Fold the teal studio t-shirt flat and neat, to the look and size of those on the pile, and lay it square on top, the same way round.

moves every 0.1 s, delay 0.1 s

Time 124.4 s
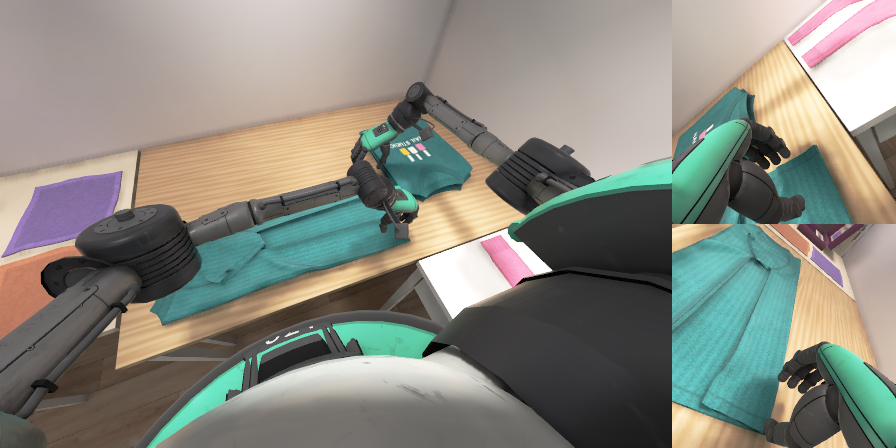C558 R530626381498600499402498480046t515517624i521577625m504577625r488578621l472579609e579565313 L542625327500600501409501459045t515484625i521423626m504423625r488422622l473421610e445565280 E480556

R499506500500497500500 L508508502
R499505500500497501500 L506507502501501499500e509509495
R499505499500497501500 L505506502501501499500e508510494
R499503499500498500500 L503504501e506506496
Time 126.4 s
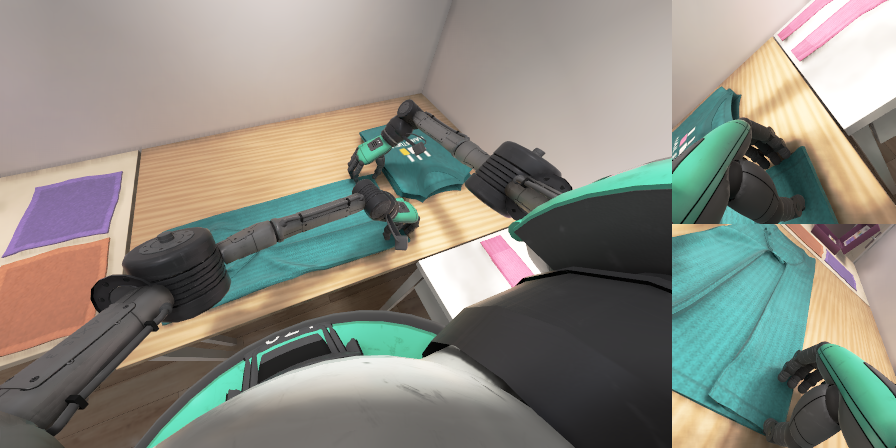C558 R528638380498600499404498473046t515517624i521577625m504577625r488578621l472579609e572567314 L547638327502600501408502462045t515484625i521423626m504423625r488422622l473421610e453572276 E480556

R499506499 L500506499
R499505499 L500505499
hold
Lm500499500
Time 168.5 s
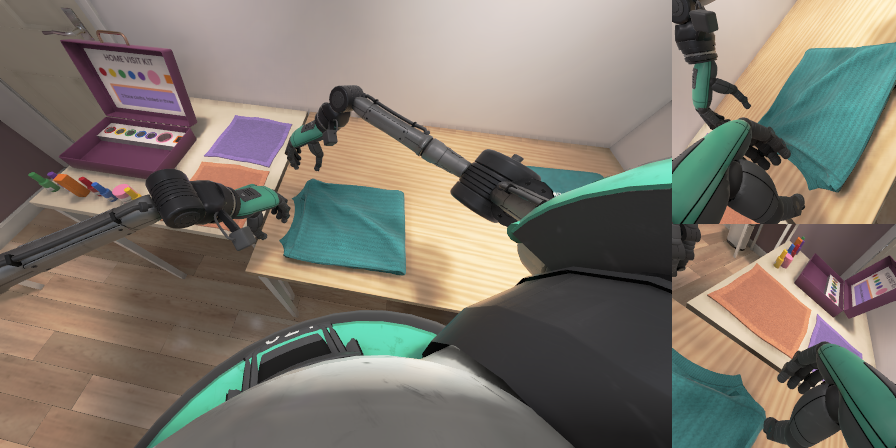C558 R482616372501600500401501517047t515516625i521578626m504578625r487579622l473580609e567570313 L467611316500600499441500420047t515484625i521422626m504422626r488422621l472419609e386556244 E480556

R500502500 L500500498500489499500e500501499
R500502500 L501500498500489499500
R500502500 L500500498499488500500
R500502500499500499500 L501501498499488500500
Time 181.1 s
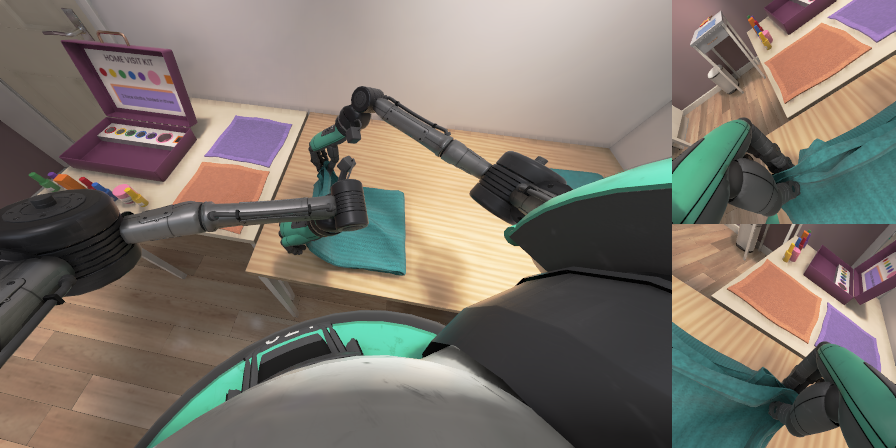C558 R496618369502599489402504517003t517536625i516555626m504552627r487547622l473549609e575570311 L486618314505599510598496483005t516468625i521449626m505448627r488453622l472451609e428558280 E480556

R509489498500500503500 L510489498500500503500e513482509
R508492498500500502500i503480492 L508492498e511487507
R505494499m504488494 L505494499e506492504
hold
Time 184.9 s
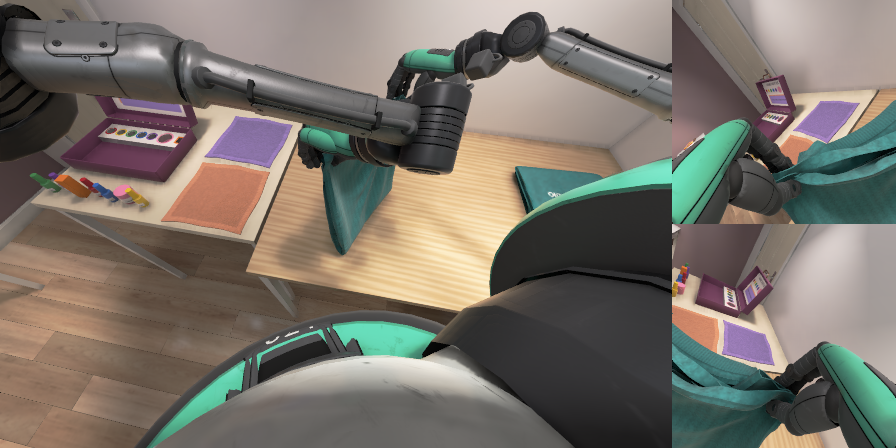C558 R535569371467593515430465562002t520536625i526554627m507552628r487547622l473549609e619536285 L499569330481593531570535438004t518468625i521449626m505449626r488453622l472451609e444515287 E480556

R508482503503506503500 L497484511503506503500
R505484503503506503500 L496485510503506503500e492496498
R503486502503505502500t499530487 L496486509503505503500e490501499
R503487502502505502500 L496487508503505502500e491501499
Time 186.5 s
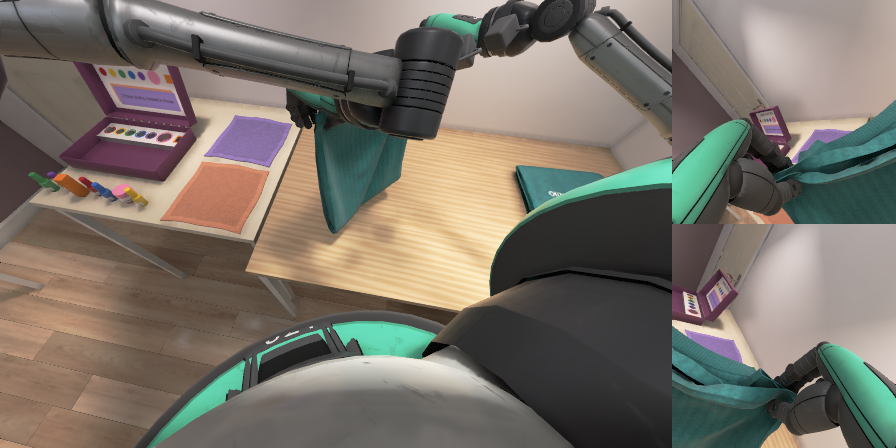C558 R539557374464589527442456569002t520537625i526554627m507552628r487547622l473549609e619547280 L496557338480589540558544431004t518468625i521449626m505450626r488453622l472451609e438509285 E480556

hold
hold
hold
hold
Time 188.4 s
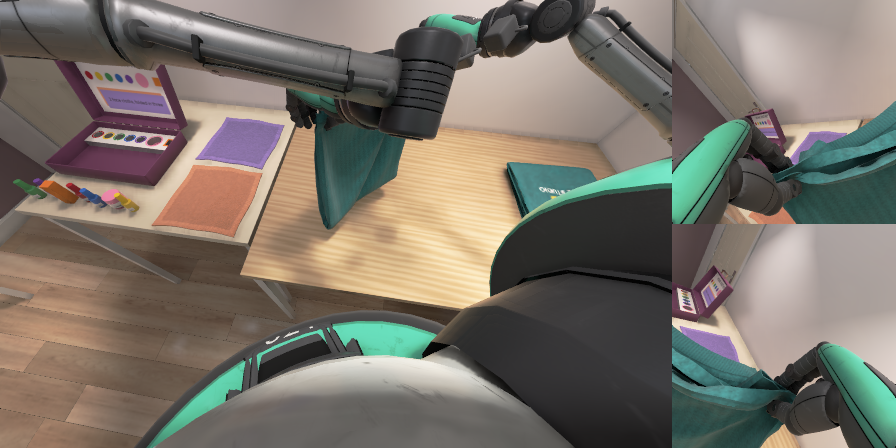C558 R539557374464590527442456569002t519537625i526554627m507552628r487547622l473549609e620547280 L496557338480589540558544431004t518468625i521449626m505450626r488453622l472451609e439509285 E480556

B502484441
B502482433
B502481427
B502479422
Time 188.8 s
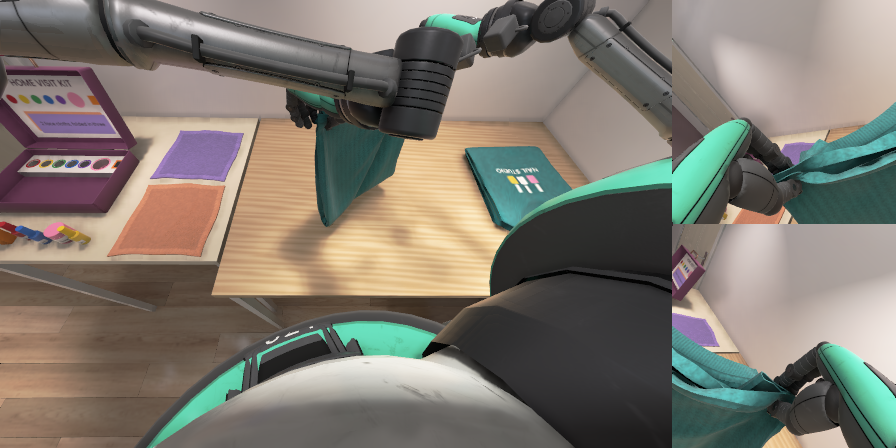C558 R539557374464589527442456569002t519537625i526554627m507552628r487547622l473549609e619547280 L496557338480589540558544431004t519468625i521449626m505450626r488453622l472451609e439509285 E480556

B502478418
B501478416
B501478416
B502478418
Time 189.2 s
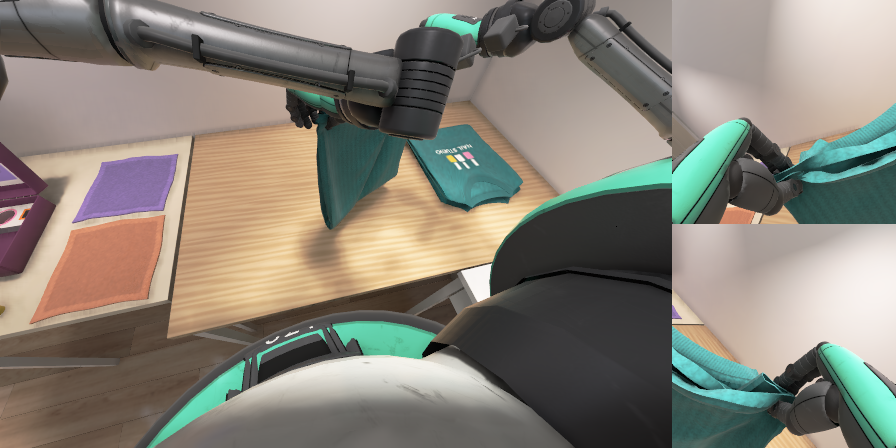C558 R539557374464589527442456569002t518537625i526554627m507553628r487547622l473549609e619547280 L496557338480590540558544431003t519468625i521449626m505450626r488453622l472451609e438509285 E480556

B502479420
B502480425
B502482431
B502484438
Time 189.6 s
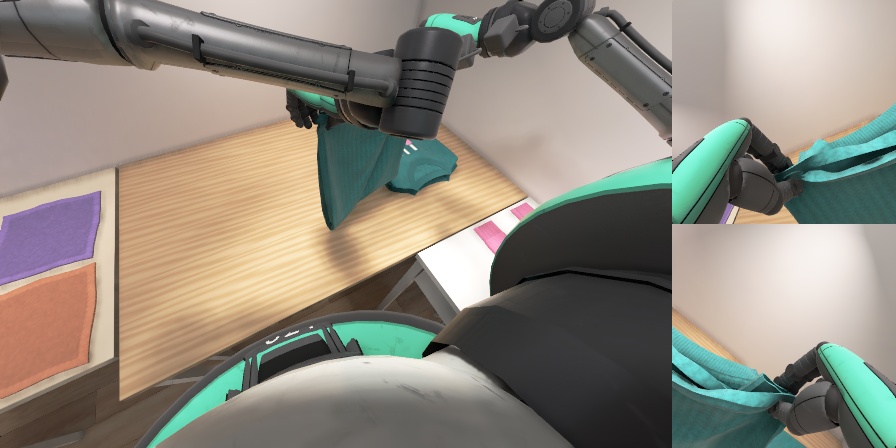C558 R539557374464589527442456569002t518537625i526554627m507553629r487547622l473549609e619547280 L496557338480589540558544431003t520468625i521449626m505451626r488453622l472451609e438509285 E480556

B501486447
B501488457
B501491467
B501494478
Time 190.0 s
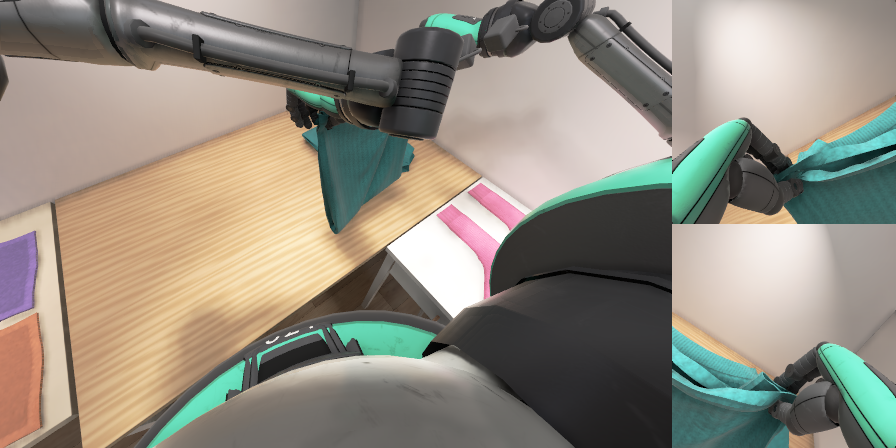C558 R539557374464589527442456569002t517537625i526553627m507553629r487547622l473549609e619547280 L496557338480589540558544431003t520468625i521449626m505451626r488453622l472451609e438509285 E480556

B500498489
hold
hold
hold
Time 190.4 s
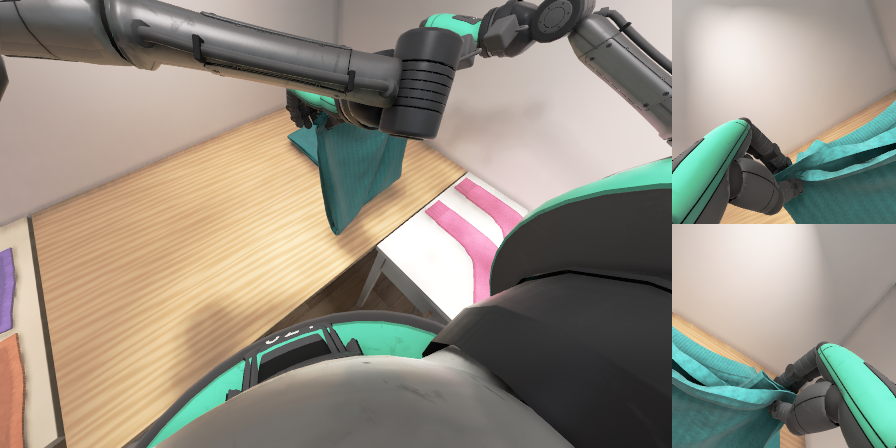C558 R539557374464589527442456569002t517537625i526553627m507553629r487547622l473549609e619547280 L496557338480589540558544431003t520468625i521449626m505451625r488453622l472451609e438509285 E480556

hold
hold
hold
hold
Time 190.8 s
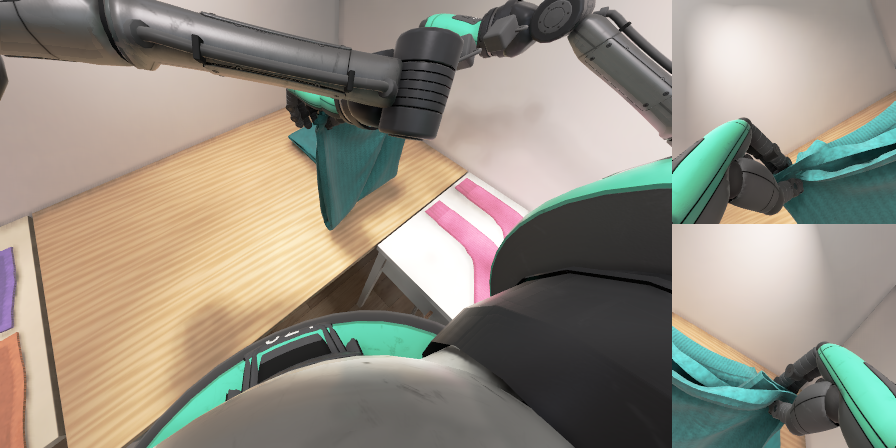C558 R539557374464589527442456569002t517537625i526553627m507553629r487547622l473549609e619547280 L496557338480589540558544431003t520468625i521449626m505451625r488453622l472451609e438509285 E480556

hold
hold
hold
hold
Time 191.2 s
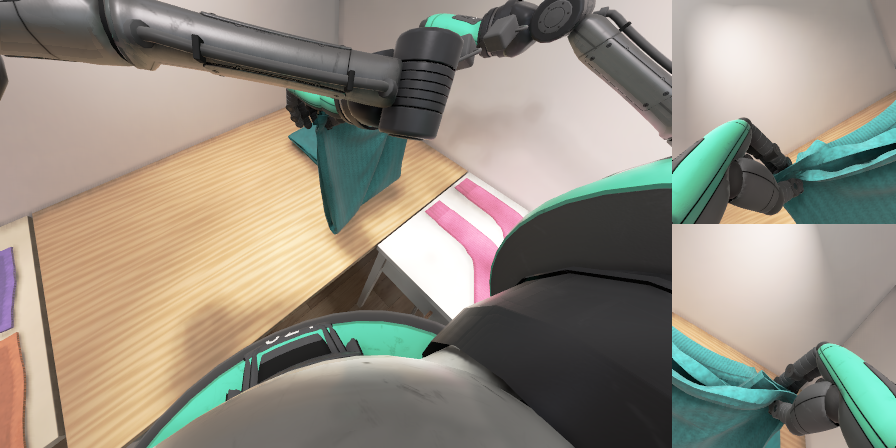C558 R539557374464589527442456569002t517537625i526553627m507553629r487547622l473549609e619547280 L496557338480589540558544431003t520468625i521449626m505451625r488453622l472451609e438509285 E480556

hold
hold
hold
hold
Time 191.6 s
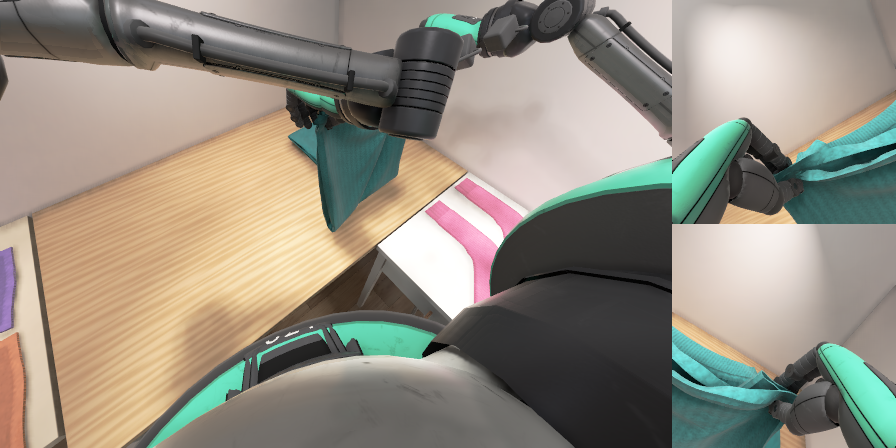C558 R539557374464589527442456569002t517537625i526553627m507553629r487547622l473549609e619547280 L496557338480589540558544431003t520468625i521449626m505451625r488453622l472451609e438509285 E480556

hold
hold
hold
hold
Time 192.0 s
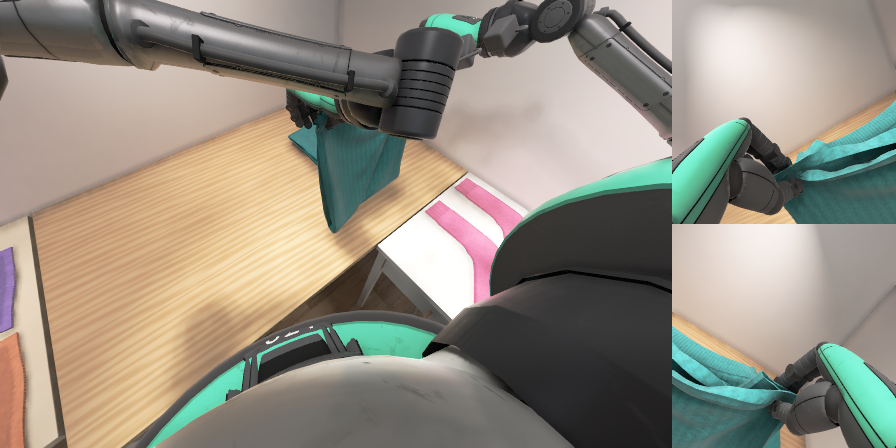C558 R539557374464589527442456569002t517537625i526553627m507553629r487547622l473549609e619547280 L496557338480589540558544431003t520468625i521449626m505451625r488453622l472451609e438509285 E480556

hold
hold
hold
hold
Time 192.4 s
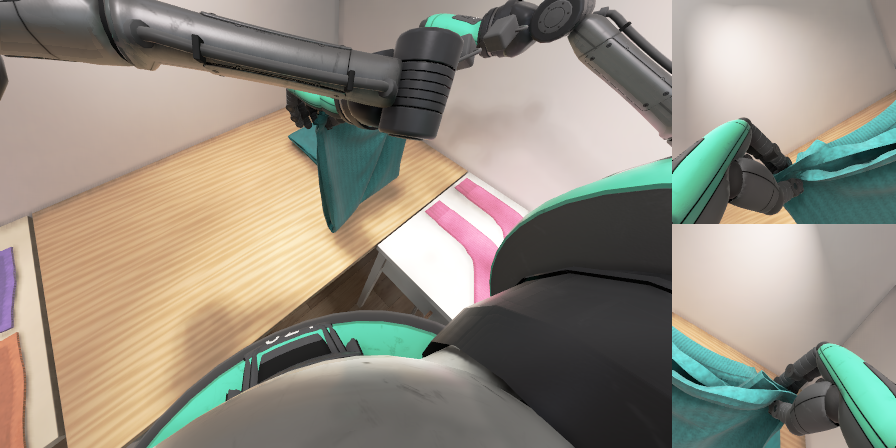C558 R539557374464589527442456569002t517537625i526553627m507553629r487547622l473549609e619547280 L496557338480589540558544431003t520468625i521449626m505451625r488453622l472451609e438509285 E480556

hold
hold
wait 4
E500495
E500476
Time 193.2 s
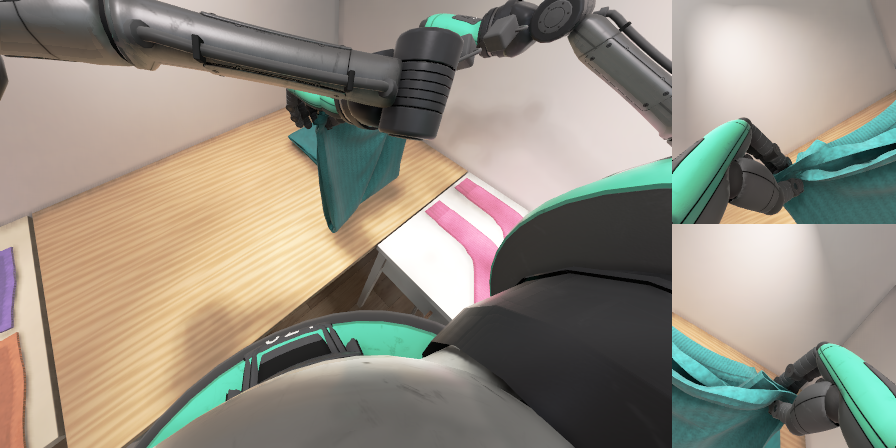C558 R539557374464589527442456569002t517537625i526553627m507553629r487547622l473549609e619547280 L496557338480589540558544431003t520468625i521449626m505451625r488453622l472451609e438509285 E480556

E500447
E500421
Lt498468487 E500412
E500426
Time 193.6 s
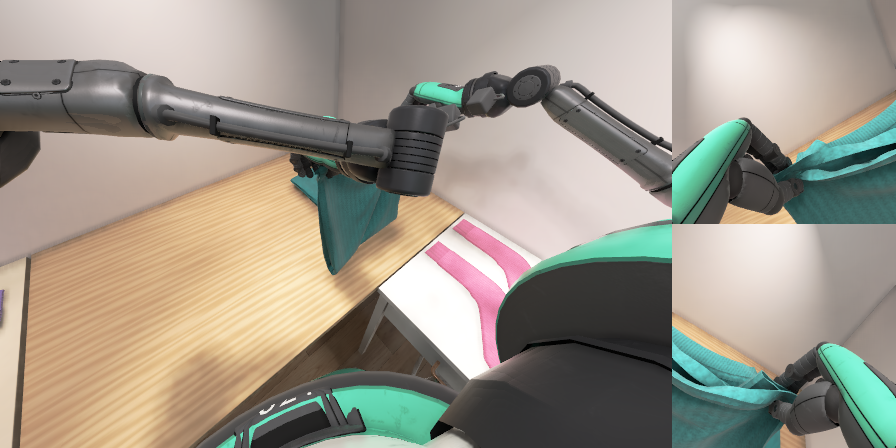C546 R539561371464589527442456569002t517537625i526553627m507553629r487547622l473549609e619551277 L496561335480589540558544431003t521468625i521449626m505451625r488453622l472451609e438513282 E480544

hold
hold
hold
hold
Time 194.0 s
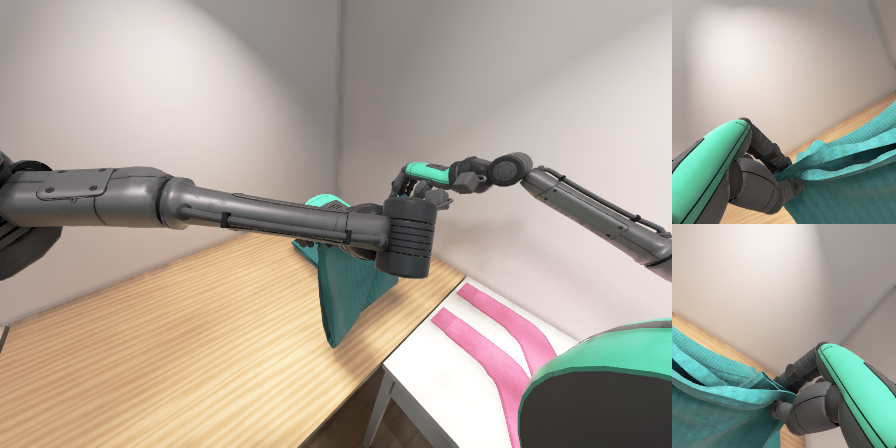C534 R539565369464589527442456569002t517537625i526553627m507553629r487547622l473549609e619555275 L497565333480589540558544431003t521468625i521449626m505451625r488453622l472451609e438517280 E480532

Lt498468486
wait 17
Re497509501
Re494518502
Re492522503
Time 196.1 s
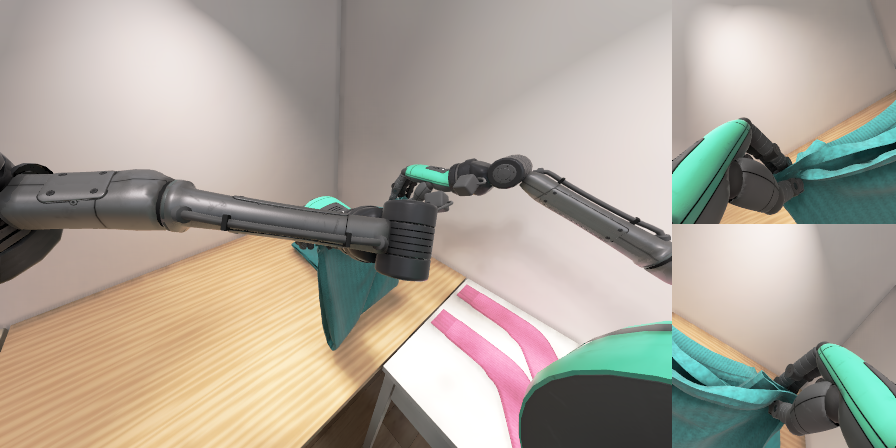C534 R539565369464589527442456569002t517537625i526553627m507553629r487547622l473549609e619556275 L497565333480589540558544431003t521467625i521449626m505451625r488453622l472451609e439517280 E480532

Re490524504
R500499501e490521504 L500499501
R500498505501500501500e493513504 L500498505501501501500
R502497509502501501500 L501497509502501502500
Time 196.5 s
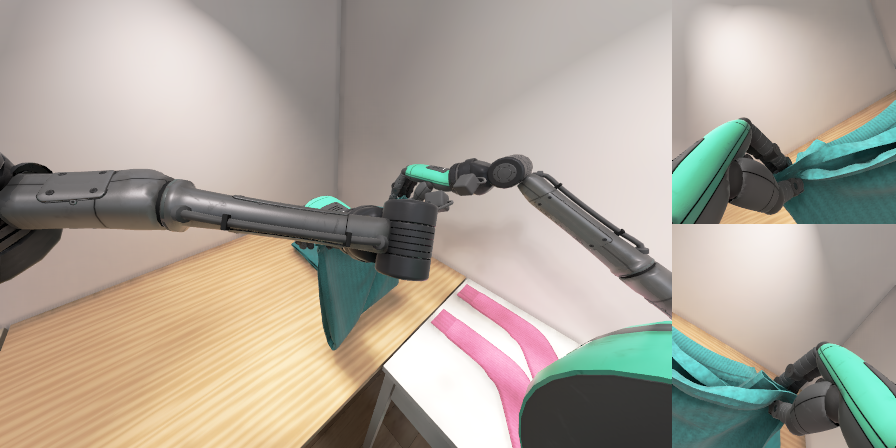C534 R539565369464589527443456569002t517537625i526553627m507553629r487547622l473549609e615565277 L497565333480589540558544431003t521467625i521449626m505451625r488453622l472451609e439517280 E480532

R502497512503501502500 L502497511503502502500
R502496513503501502500 L503497513503502502500e503505502
R502497515504502502500 L502497514503502502500e502513504
R502496516504502502500 L502496515504502502500e500515504
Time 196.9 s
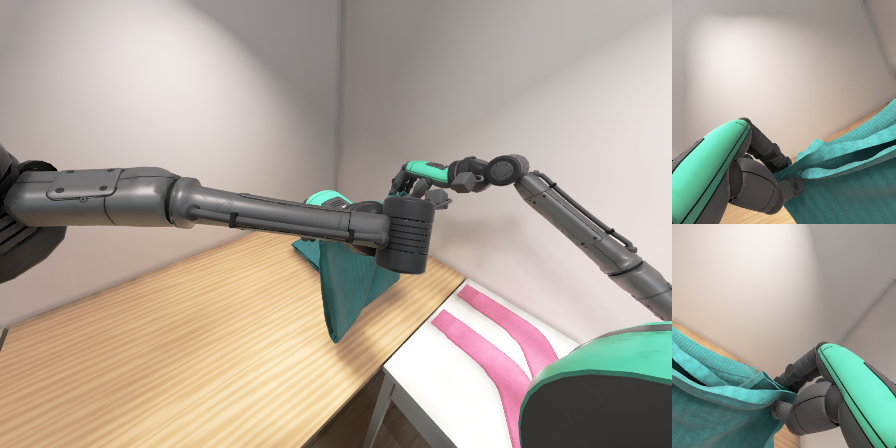C534 R539564374462588530444453568002t517537625i526553627m507553629r487547622l473549609e614566279 L497564338479587544555548432002t521467625i521449626m505451625r488453622l472451609e440517280 E480532

R502497517504502503500 L501496517504502503500e502515504
R503495518504502503500 L502496518504502503500e503514504
R503496519505502503500e498500504 L503497519504502503500e503514503
R503496520505502503500e493505509 L503497519505503503500e503514503
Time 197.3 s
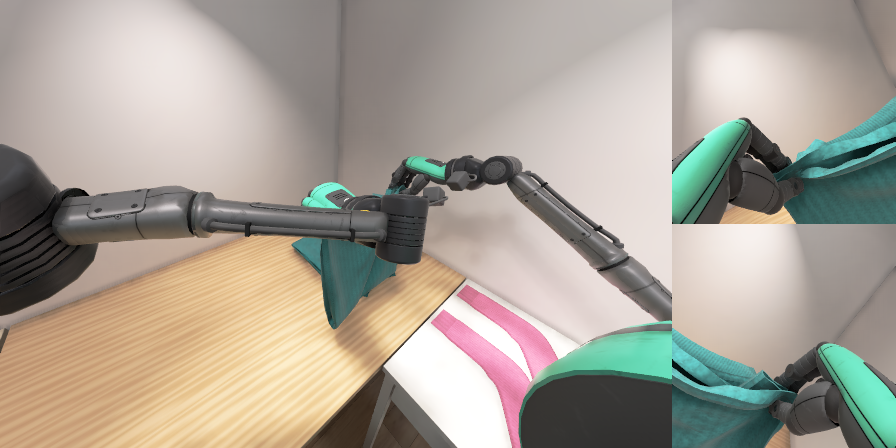C534 R540563381460584536448447567001t517537624i526553627m507553629r487547622l473549609e613566281 L498563345476584548552553433002t521467625i521448626m505451625r488453622l472451609e441524282 E480532

R502497521505502504500e491508510 L502497520505503504500e503514503
R502496522505502504500e490508510 L501496521505503504500e503514502
R502497522505503503500 L502497521505503503500e504514502
R502497521505503503500 L502497521506503503500e505514502
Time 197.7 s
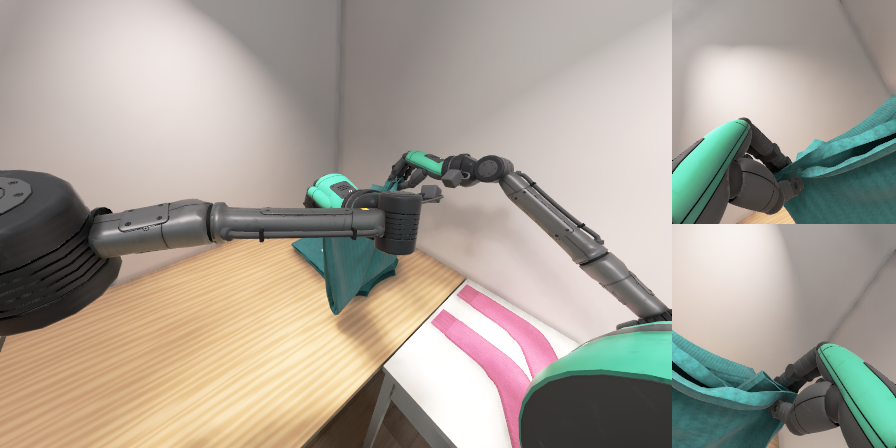C534 R541561390457580542452440564001t517537624i526553627m507553629r487547622l473549609e609568285 L499561354474580554546559434002t521467625i521448626m505451625r488453622l472451609e442529283 E480532

R502497521505502503500 L502497521506503504500e504513501
R502498522506502504500 L502498521506503504500e504515501
R502498522507504504500 L501498522507504503500e503516501
R501500522508506504500 L501499521507506504500e501517501
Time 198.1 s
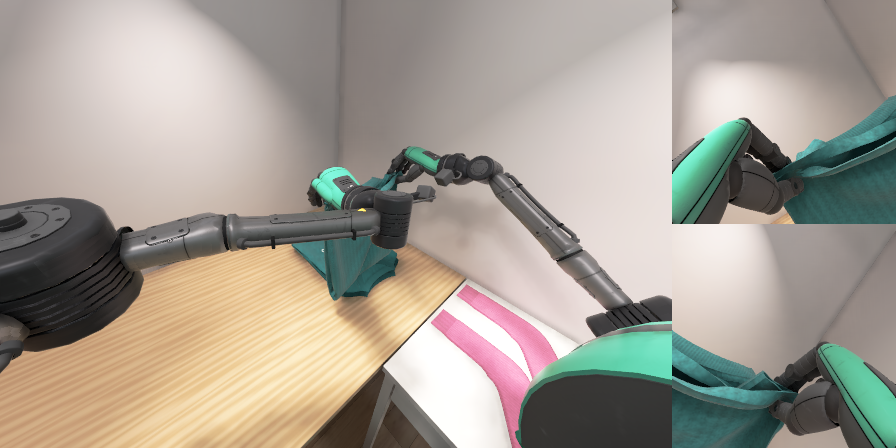C534 R542560399455574549457434561001t517537624i526553627m507554629r487547622l473549609e604571289 L500560363472574561541567437002t521467625i521448626m505451625r488453622l472451609e444535284 E480532

R501498521508506503500 L501498521508506504500e498515499
R500499520508506503500 L500499520508506504500e498515499
R500498520508506504500 L501499520508506503500e499515499
R500499520508505504500 L501500519508506503500e500516499
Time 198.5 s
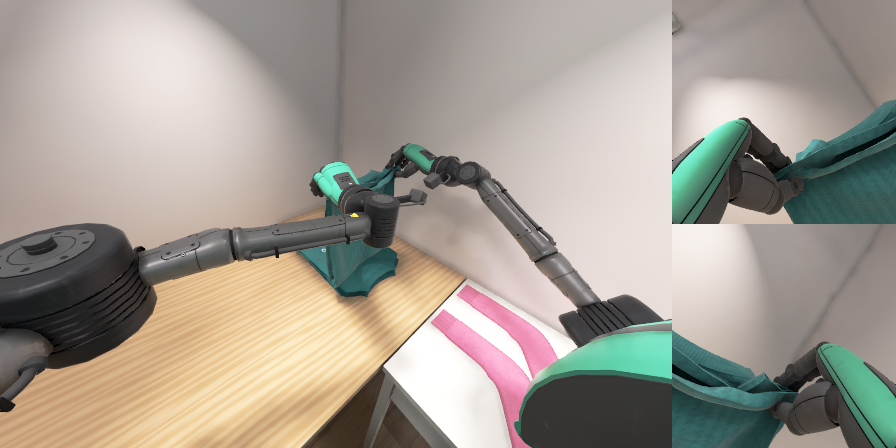C534 R542560409456567560465425557001t517537624i526553627m507554629r487547622l473549609e599574292 L500559372474566570532575442002t521467625i521448626m505451625r488453622l472451609e445542284 E480532

R501499520508505503500 L500499519508506503500e501514499
R501499519507505503500 L500499518507505503500
R500499517506505503500 L499500517507505503500
R500499516506505503500 L500500515507505503500e501508499
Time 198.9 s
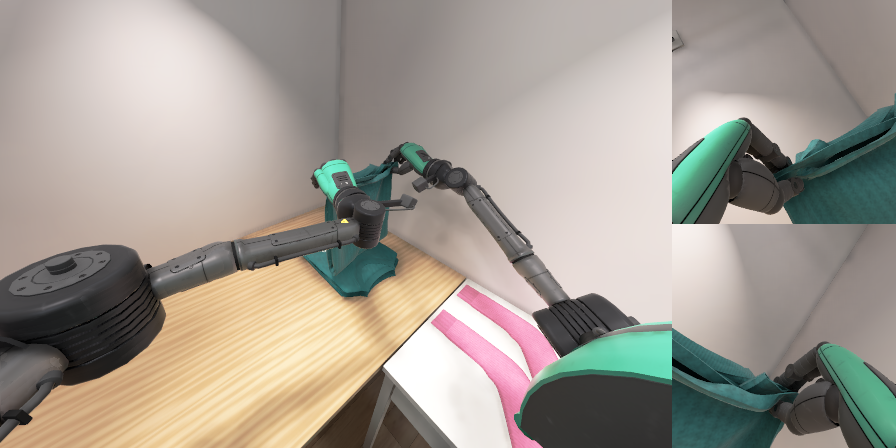C534 R543559417457558570473418551001t517538624i526554627m507554629r487547622l473549609e593578296 L500559381477558578524581447002t521467625i521448626m505451625r488453622l472451609e445547283 E480532

R500500515506504502500 L499499514506504503500e502509499
R500500514506504502500 L500500513505504502500e503507499
R500499512505504502500 L500499512505503502500
R500499509504503502500 L500500509504503502500
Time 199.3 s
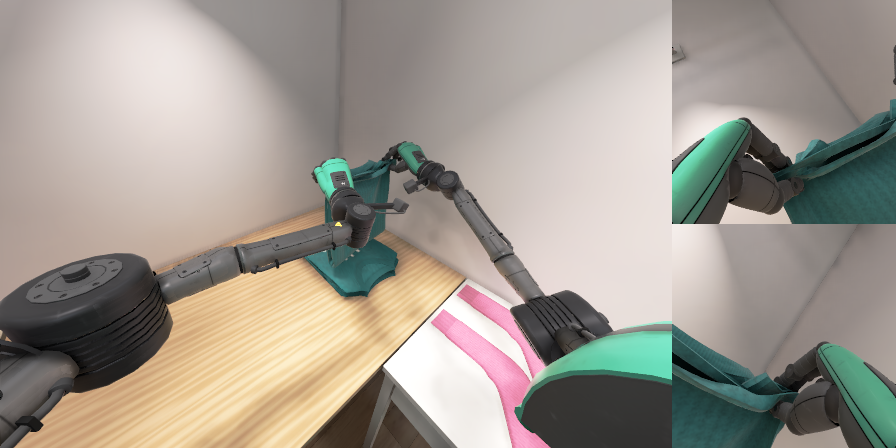C534 R543559424459550576478414545001t517538624i526553627m507554629r487547622l473549609e586580299 L501559387480550584518586453002t521467625i521448626m505452625r488453622l472451609e446549283 E480532

L500500504
R500500501
hold
hold
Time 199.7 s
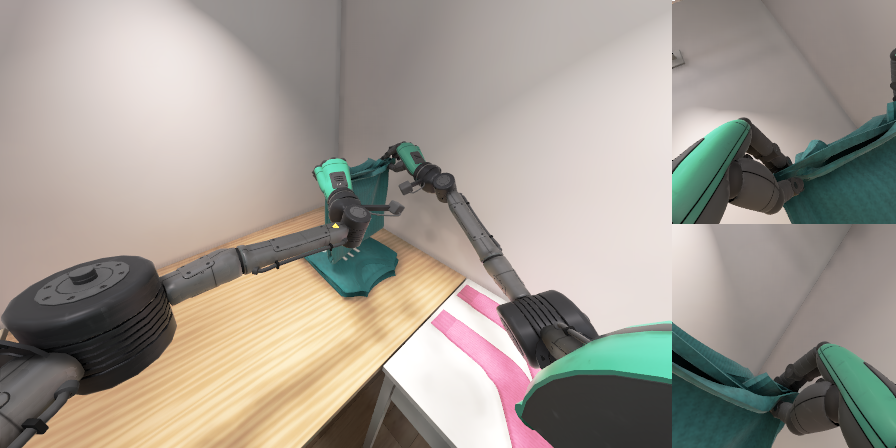C534 R543559427461547579481412543001t517538624i526554627m507554629r487547622l473549609e583581300 L501559390481547586515588456002t521467625i521448626m505452625r488453622l472451609e447550283 E480532

hold
hold
R501499500 L499499500
R502499500
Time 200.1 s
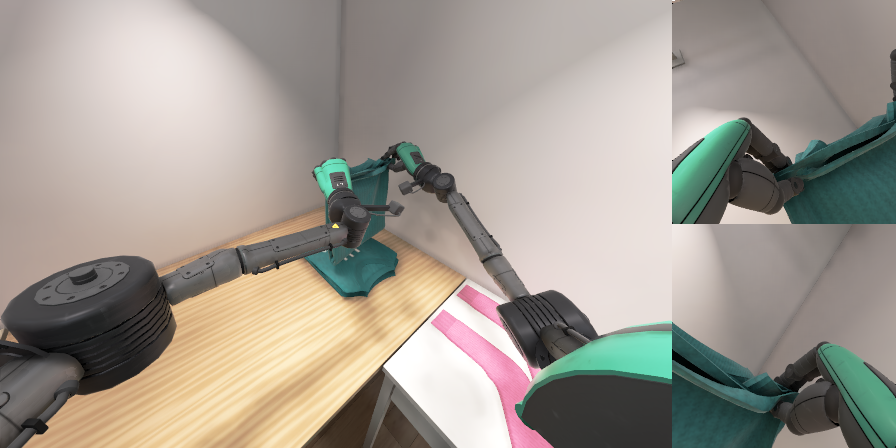C534 R543559427461547579481412543001t517538624i526553627m507554629r487547622l473549609e583581300 L501559390481547586515588455002t521467625i521448626m505452625r488453622l472451609e447550283 E480532

hold
L500499499
hold
hold
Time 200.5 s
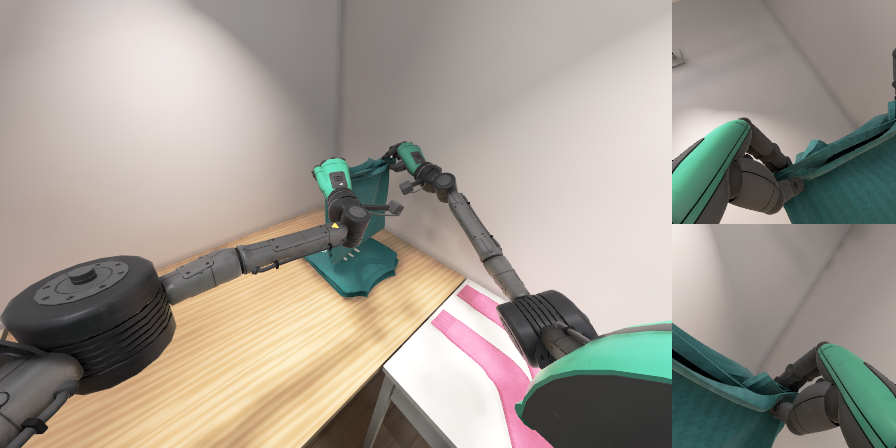C534 R543559427460547579481412543001t517538624i526554627m507554629r487547622l473549609e583581300 L500559390481547586515588455002t521467625i521448626m505452625r488453622l472451609e447550283 E480532

R500498499
L500498499
Re504502501 Le499503501
Re505505503 Le498505502
R500499500e506507504 Le497508503
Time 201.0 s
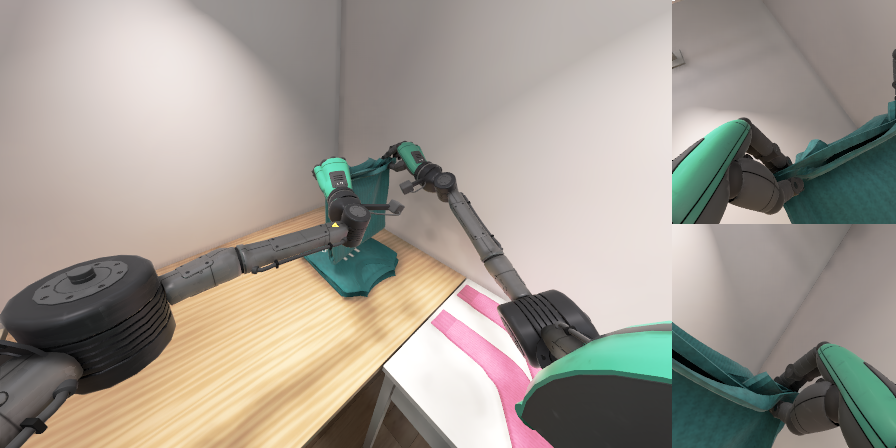C534 R543558426461547579481412543001t517538624i526554627m507554629r487547622l473549609e583580300 L501558390481547586515588456002t521467625i521448626m505452625r488453622l472451609e447550283 E480532

Re506507504 Le496507504
Re506509504 Le496509504
Re505511505 L499498499e496510505
Re504513506 L500497499e495511505
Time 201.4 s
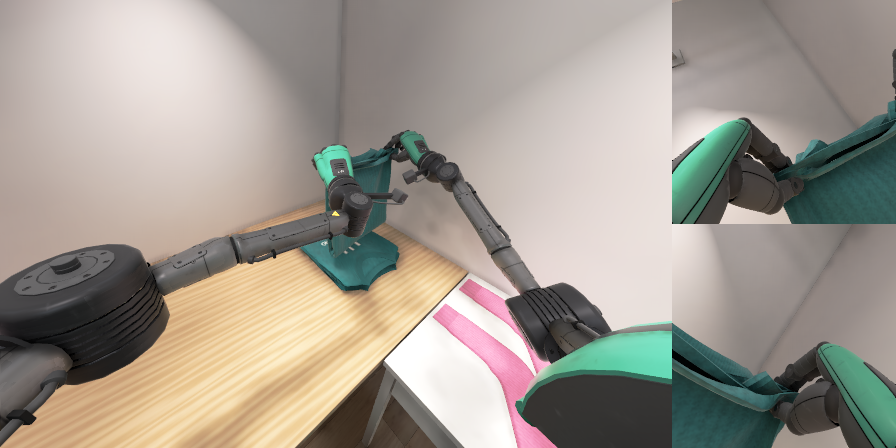C535 R544552425461547579481412543001t517538624i526553627m507554629r487547622l473549609e586578300 L501553388481547586515588455002t521467625i521448626m505452625r488453622l472451609e446547283 E480532

R499498499e503516507 Le496513506
Re502517507 Le496514506
Re501517508 Le496514506
Re500517508 L500497499501500500500e496513506
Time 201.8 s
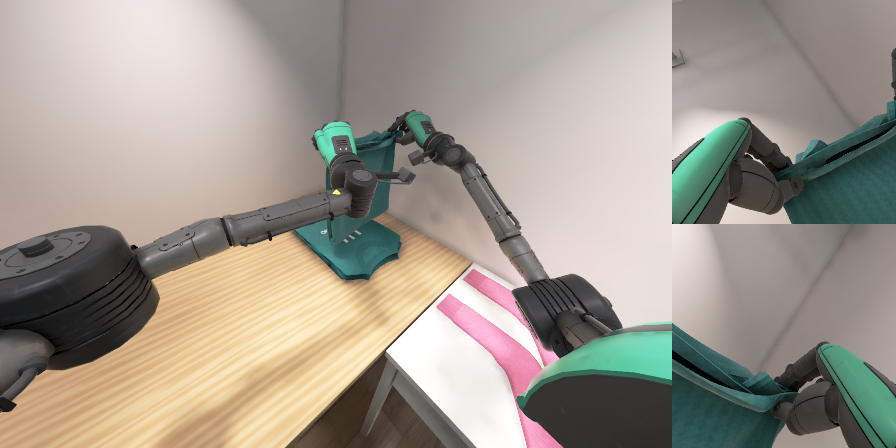C537 R545543422461547579481412543001t517538624i526553627m507554629r487547622l473549609e589574299 L502543385481547586515588455002t521467625i521448626m505452625r488453622l472451609e445543282 E480532

Re500518509 Le496514507
R500498499501500500500e500518509 Le496515507
Re499518510 Le497515507
Re499517510 Le497514507
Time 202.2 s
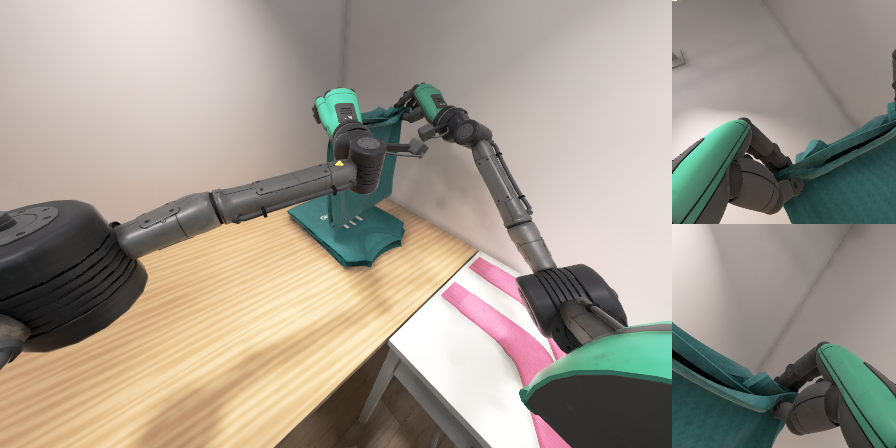C539 R547533418461547579481412543001t517538624i526553627m507554629r487547622l473549609e590571299 L504532381481547586515588456002t521467625i521448626m505452625r488453622l472451609e445538281 E480532

Re499517510 L500499499e497514507
Re499516511 L500499498e498515507
R500499499e499515510 Le498514507
Re499513509 L500500499e499512506
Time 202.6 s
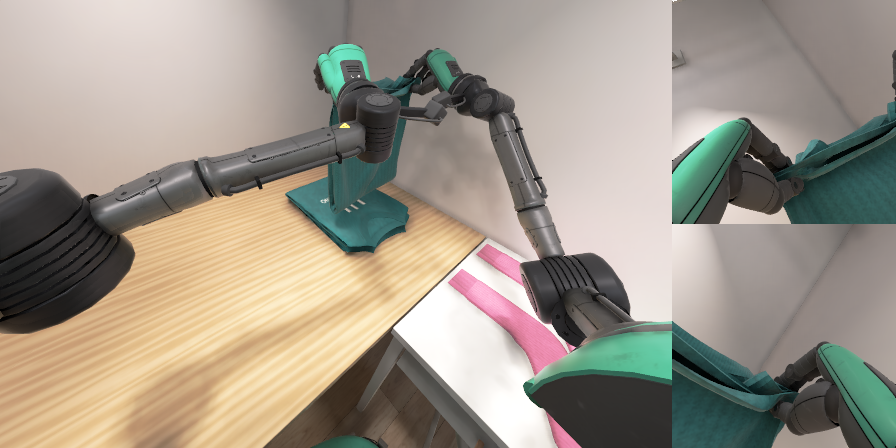C541 R548522413461547579481412543001t517538624i526554627m507554629r487547622l473549609e592567298 L506521377481547586515588456002t521467625i521448626m505452625r488453622l472451609e445534279 E480532

R500500500e500510508 Le499510505
Re500508506 L500500499e500508504
Re499507505 Le500507503
R500500499 L500500500
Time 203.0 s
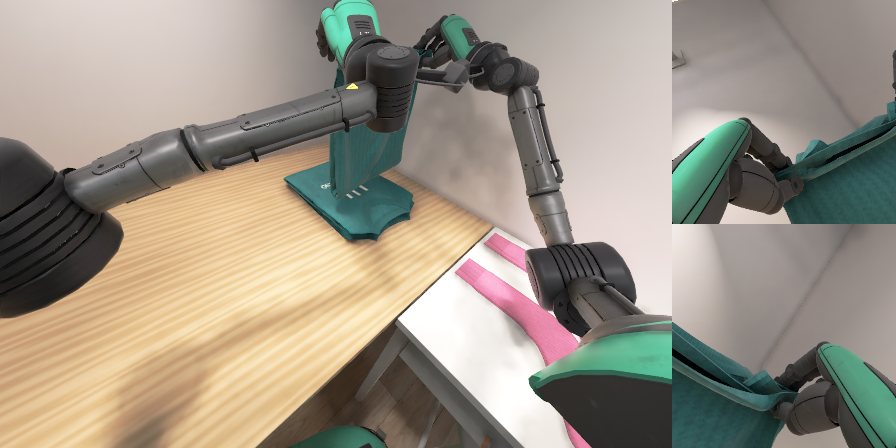C543 R550514410461547579481412543001t517538624i526554627m507554629r487547622l473549609e593564298 L507514373482547587515588456002t521467625i521448626m505452625r488453622l472451609e446530278 E480532

hold
hold
hold
hold
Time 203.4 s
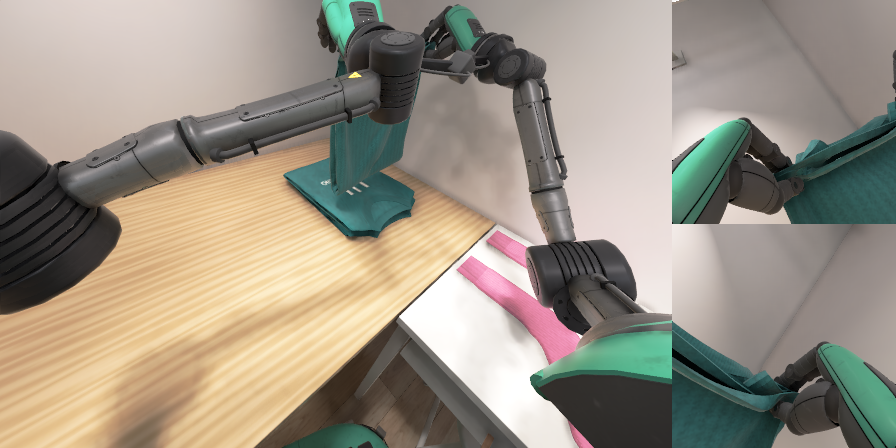C543 R550512409461546580481411543001t517538624i526554627m507554629r487547622l473549609e593564298 L508512373482546587515588456002t521467625i521448626m505452625r488453622l472451609e447530278 E480532

hold
hold
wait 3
R511501478500501500500 L511501478500501500500e496489500
R522501457499502500500 L521501458e495477498
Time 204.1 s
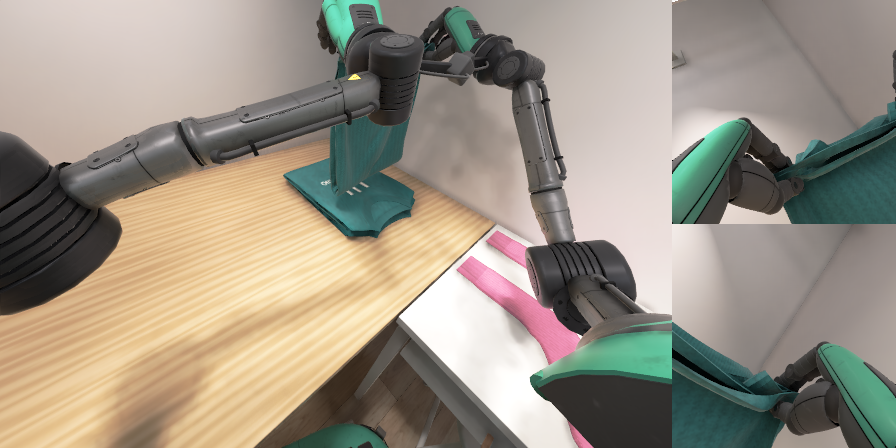C543 R550513409461547579481412543001t517538624i526554627m507554629r487547622l473549609e593564298 L508512373482546587515588456002t521467625i521448626m505452625r488453622l472451609e447530278 E480532

R528501451 L528501453500501500500e501471496
R522498465 L522500467e509469495
R492503508e494498506 L492503509e496480495
R460505552e464490539 L458504551e482496498
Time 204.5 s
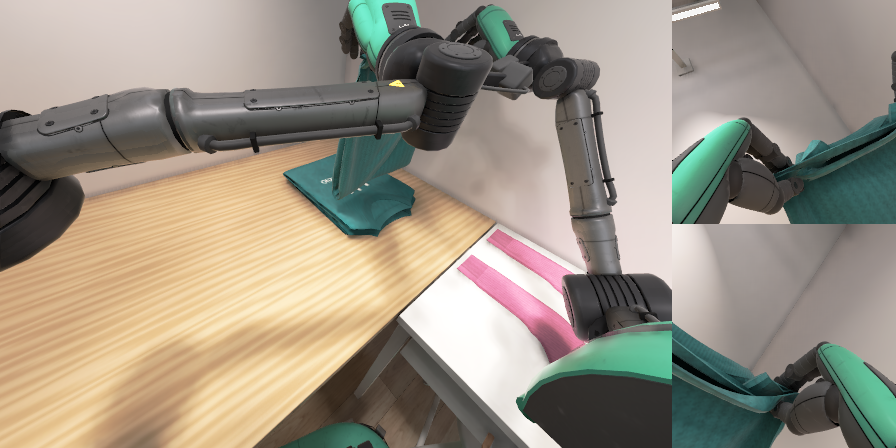C543 R560512393463547580482412543001t517538624i526553627m507554629r487547622l473549609e603568287 L517512357483546587515589456002t521467625i521448626m505452625r488453622l472451609e447519277 E480532

R438505578e441482555 L435504578e478507499
R432505581 L431506581e486515502
R440509569 L440510570
R451516555502501500500 L451518557
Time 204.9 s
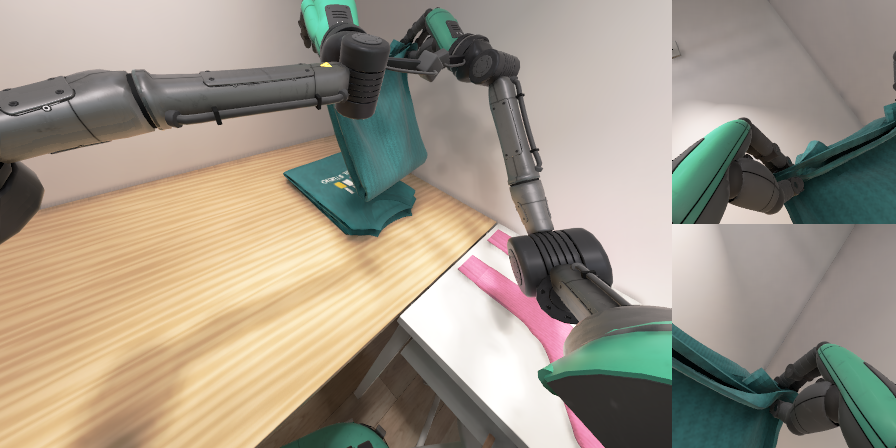C544 R540515418462548579482412545001t517538624i526553627m507554629r487547622l473549609e584561304 L497514382483547586515588455002t521467625i521448626m505452625r488453622l472451609e442519276 E480532

R462529545 L461530546500501501500
R477549529500501500500 L475550529499500500500
R491566513497501499500 L489567512497500499500e502529502
R501570501496501498500 L500570501496500499500
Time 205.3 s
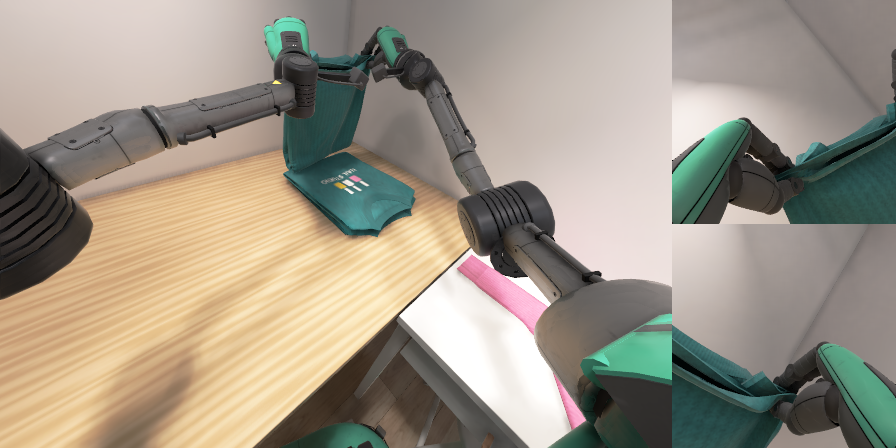C543 R523526437462548579481412544001t517538624i526554627m507554629r487547622l473549609e566552312 L480526401483548586515588454002t521467625i521448626m505452625r488453622l472451609e444529278 E480532

R504557496496501498500 L503557497496500499500e501529500
R505537494497500499500 L504538494496500499500e499523499
R504519495498500499500 L502520494
R502506497 L501506497
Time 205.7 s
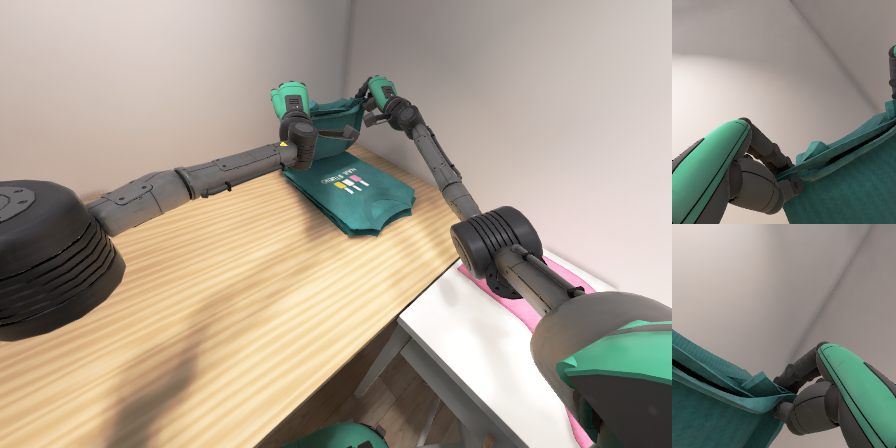C543 R524550437464553577480415549001t517538624i526553627m507554629r487547622l473549609e567562309 L481550401484553583516585449002t521467625i521448626m505452625r488453622l472451609e444540278 E480532

hold
hold
hold
hold
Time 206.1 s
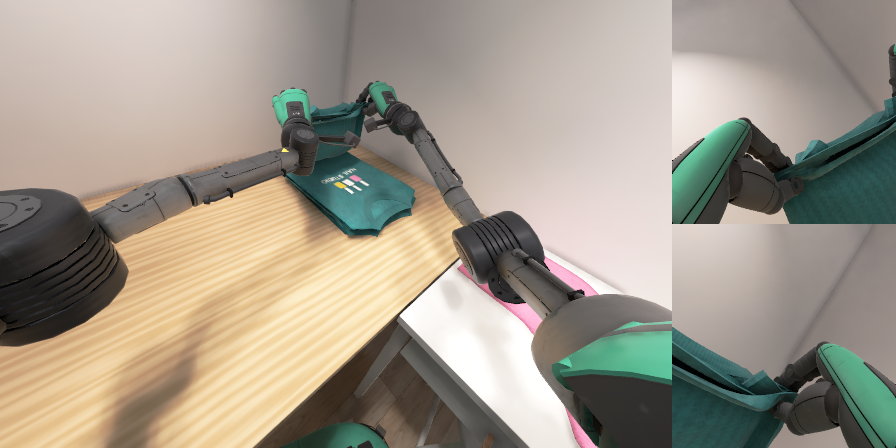C543 R525552436464554576479416549001t517538624i526553627m507554629r487547622l473549609e568563308 L482552400484554583516584449002t521467625i521448626m505452625r488453622l472451609e444541278 E480532

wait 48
R502500498 L501500497
R503500496500499500500 L503500496
R505499495 L504499495
R505498494500499500500 L506499494500499500500
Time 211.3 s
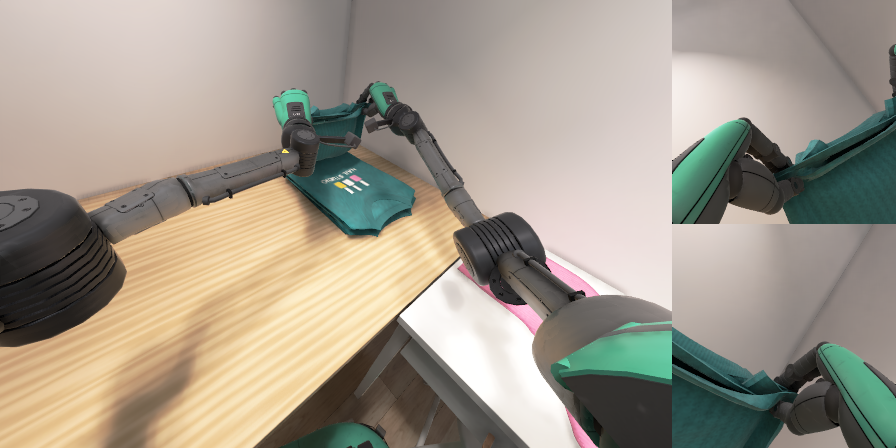C543 R525552436464554576479416550001t517538624i526553627m507554629r487547622l473549609e569563308 L482552399484554583517584449002t521467625i521448626m505452625r488453622l472451609e443541278 E480532

R506499493500499501500 L506499493
R506499493500498501500 L507500493500499500500
R507499493 L506499493
R507499493500498500500 L507499492500499500500
